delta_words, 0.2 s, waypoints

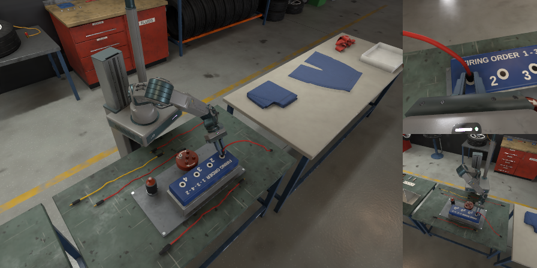R 143 948 802, 39 74 -54, -80 -1 -60, 18. Base. Camera 1117, 3 71 70, 100 -4 0

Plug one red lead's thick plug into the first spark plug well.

R down 20 tipaway 2 tipleft 1 close 18 B500500500
